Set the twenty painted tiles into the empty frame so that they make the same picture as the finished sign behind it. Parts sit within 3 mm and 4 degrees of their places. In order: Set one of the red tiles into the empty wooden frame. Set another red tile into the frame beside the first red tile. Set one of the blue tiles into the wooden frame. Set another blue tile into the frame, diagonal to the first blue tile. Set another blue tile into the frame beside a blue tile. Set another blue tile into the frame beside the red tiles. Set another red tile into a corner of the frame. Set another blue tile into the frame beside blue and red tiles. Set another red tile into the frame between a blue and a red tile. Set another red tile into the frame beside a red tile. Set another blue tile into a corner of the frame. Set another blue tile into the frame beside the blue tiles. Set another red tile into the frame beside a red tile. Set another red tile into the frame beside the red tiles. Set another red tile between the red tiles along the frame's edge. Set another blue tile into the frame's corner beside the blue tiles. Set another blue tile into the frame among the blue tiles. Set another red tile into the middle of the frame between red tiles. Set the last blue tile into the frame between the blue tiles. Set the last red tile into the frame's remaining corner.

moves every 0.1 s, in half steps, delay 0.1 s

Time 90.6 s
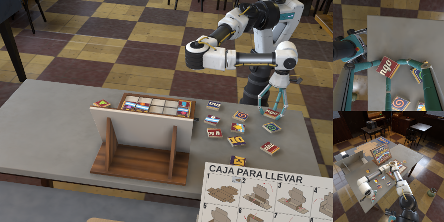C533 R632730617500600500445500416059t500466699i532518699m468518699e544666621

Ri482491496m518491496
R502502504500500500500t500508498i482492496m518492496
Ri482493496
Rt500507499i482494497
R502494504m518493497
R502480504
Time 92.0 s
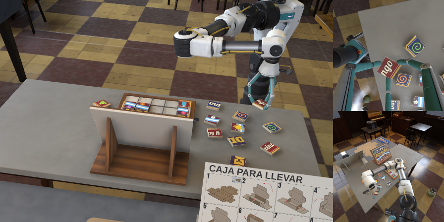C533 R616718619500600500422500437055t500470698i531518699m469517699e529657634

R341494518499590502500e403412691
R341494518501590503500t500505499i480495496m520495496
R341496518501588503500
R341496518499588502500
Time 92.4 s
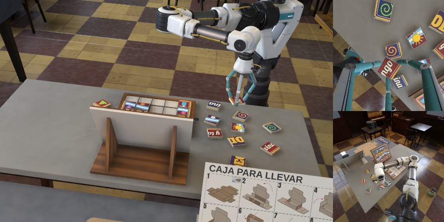C533 R589717621500600500401500483055t500470698i531518699m469517699e512643664

R339496517499590502500m520496496e482438669
R339496517499590502500i480495496e494452653
R339496517499590502500
R340498519499588502500t500504499i480496496
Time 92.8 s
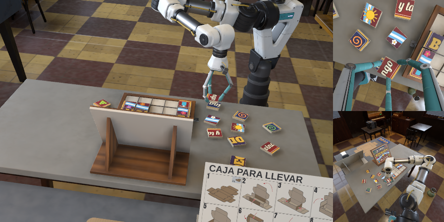C533 R562717623500600500406500534055t500470698i531518699m469518699e508632692

R340496519499588502500
R338496518499588502500e513482579
R338498518499590502500e512490560
R339500517499590502500e509496544
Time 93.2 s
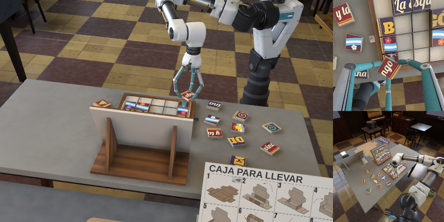C533 R535717626500600500435500576055t500470698i531518699m469518699e510626710

R342504516499588502500t500503500e506498526
R346510516499586502500e502502513
R360518515499576502500m521496495
R386522514499564502500i479496495
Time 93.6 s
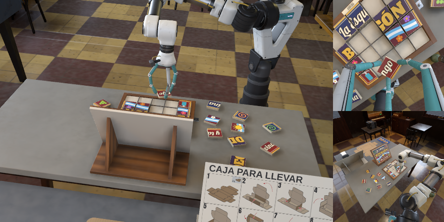C533 R508718628500600500480500598056t500470699i531518699m469518699e511626716

R421520510499544502500
R455512507499526502500t500503499
R480506503
hold
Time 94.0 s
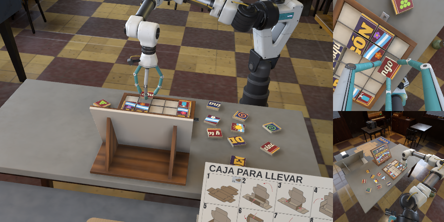C533 R492722630500600500510500599056t500470699i531518699m469518699e511626716

R500498500501502503500
hold
hold
R503498502500500500500
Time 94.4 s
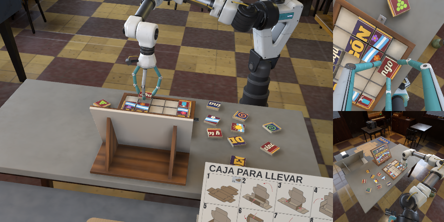C533 R491722630499600500513500599056t500470698i531518699m469518699e511626716

R504498500
R502500497
R502502492
R502508492
R502514497t500502500i485497497m516497497
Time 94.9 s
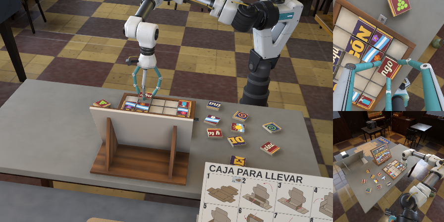C533 R491723629499600500512500599056t500470698i531518699m469518699e511626715

R502512501t500501500i495499499m505499499
R502508501t500499500i501500500m499500500
R502504501t500499500i501501500m499501500
Rt500498500i501501500m499501500
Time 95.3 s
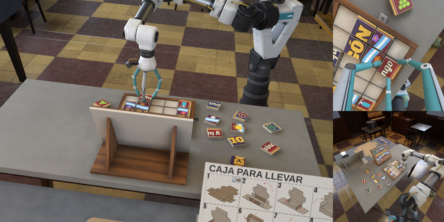C533 R491725629499600500513500599058t500469699i532519699m468519699e510627714

Rt500497500i501501500m498502500
Rt500490500i505503500m495503500
Rt500491501i504502500m497502500
Ri502501500
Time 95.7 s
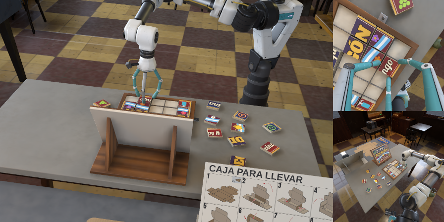C533 R491725629499600500513500599065t500465699i534520699m465520699e510627714

Rt500497501
hold
Rt500498500
R502496501t500498500
R504488500t500498500
R510478499
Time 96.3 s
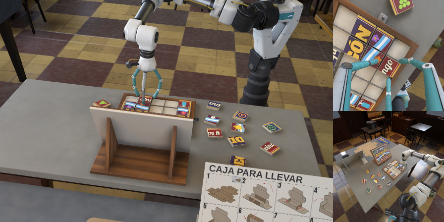C533 R491725629499600500512500599072t500457699i537521699m464521699e510627714

R530468496500502500500e499500497
R557462493501506498500t500501500
R594462484501510498500
R625466479500514500500
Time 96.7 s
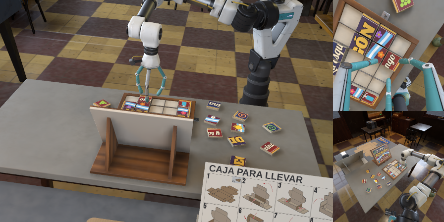C533 R497720628500600500514500599072t500457699i537521699m464521699e511626715

R647476476500516500500e498486471
R657486474500516500500e495494460
R660494474500516500500
R663498473501516498500
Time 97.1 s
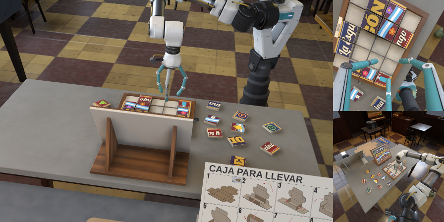C533 R520717624499600500523500597072t500458699i537521699m464521699e511623711

R663498473499516497500
R663498473499518497500e491522407
R662498475498518499500
R663500476500518500500
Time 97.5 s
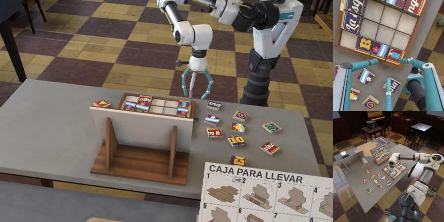C533 R547717619499600500532500595072t500458699i537521699m464521699e510623699

R664502474501518498500
R662506475501518498500
R659514475499516497500
R652522476498516499500
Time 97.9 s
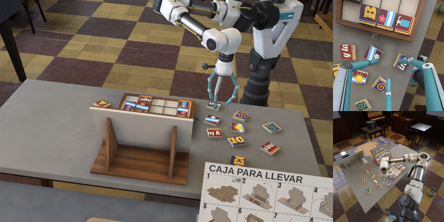C533 R574718614499600500541500591072t500458699i537521699m464521699e510631677

R630528482498514499500
R603530485500512500500
R564524493
R536516497
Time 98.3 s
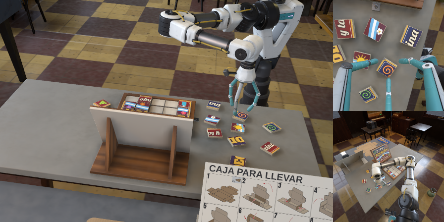C533 R594723610499600500548500588072t500458699i536521699m464521699e516647654

hold
hold
hold
hold
hold
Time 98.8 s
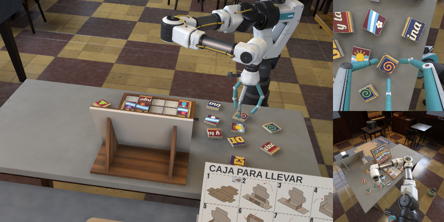C533 R597724610500600500549500587072t500458699i536521699m464521699e518651649

R497500501498504499500
R494506499498506499500
R496518500
R498528499t500503500i498499500m502498500
R502528501t500508500i493496500m507496500
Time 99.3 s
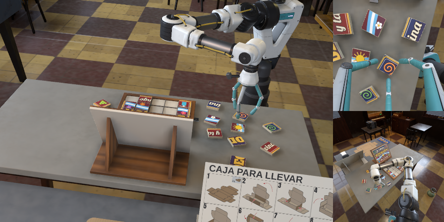C533 R596726610500600500551500586072t500458699i536521699m464521699e518650650

R501522503t500501500i499499500m501499500
R501512503500500500500t500505499i493496499m507496499
Rt500509498i488493497m512493497
Rt500514497i482490496m518490496
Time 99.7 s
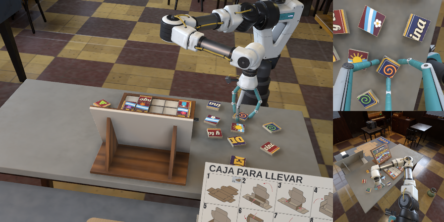C533 R596730609500600500551500586063t500462699i533519699m467519699e518650650

hold
Ri483491497m517491497
Ri482492497m517492497
R502492501t500508499m518492497
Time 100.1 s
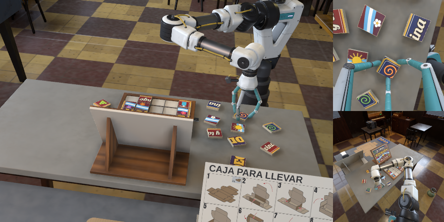C533 R597730610500600500551500586056t500468698i531517698m468517698e518650650

R502478501i483493497m517492497
R496460500m518492497
R486444501
R461440496500496500500
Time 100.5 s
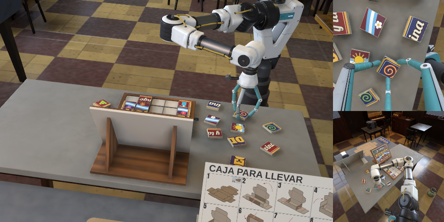C533 R596726609500600500551500586056t500468698i531517699m469517699e518650650

R427444491500492500500
R395454482500490500500i482493496m518493495e466436589
R369470479500488500500e468430601
R353484476500486500500e474434603
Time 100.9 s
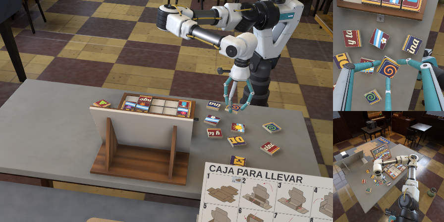C533 R583718607500600500548500588056t500468698i531517699m469517699e514642659

R344492476499486502500e480442597
R339494475499484502500m519494496e487454584
R339496475499484502500e491466568
R340496474499484502500e494476554
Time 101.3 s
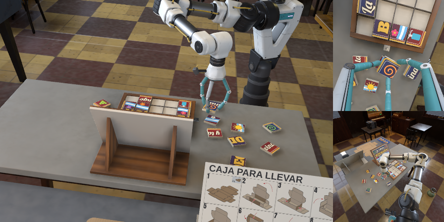C533 R558717602500600500540500592056t500468698i531517699m469517699e510632675

R342496475499486502500e496484539
R342496475499484502500i481494496e497494526
R342496475499484502500e498500512
R339496475499484502500e498508499
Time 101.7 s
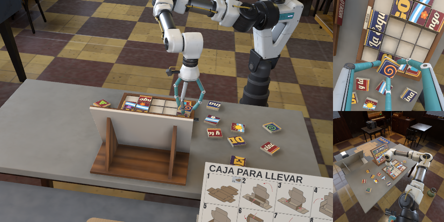C533 R531717598500600500532499595056t500468698i531517699m469517699e509629683

R339496475499484502500e499514490
R342498475499486502500
R342500475499486502500
R344504476499484502500
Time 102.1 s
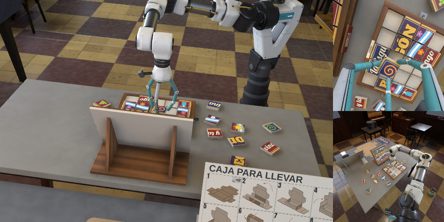C533 R504717593500600500524499597056t500468698i531517699m469517699e509630682

R346512475499484502500
R362516479499486502500t500507499i480495496m519494496
R387520484499490502500
R423518491498492503500
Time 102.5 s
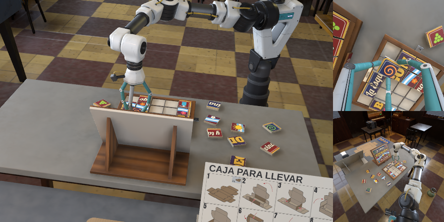C533 R479720588501600501515499599056t500468698i531518699m469517699e510635674

R455512495
R479506500
R495500502
hold
